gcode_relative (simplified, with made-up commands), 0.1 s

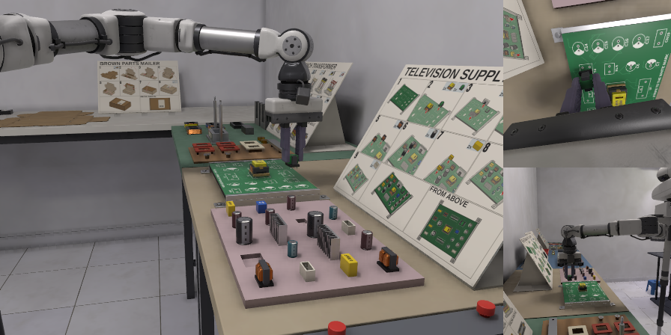R 756 249 78, 0 0 -100, -95 -32 0, 20. Base. Camera 659 -623 279, 1 97 -25, 100 -1 0

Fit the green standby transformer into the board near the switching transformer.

G91 G1 X-0.6 Y0.7 Z-7.1 A-0.1 B0.0 C-0.8 S0.0
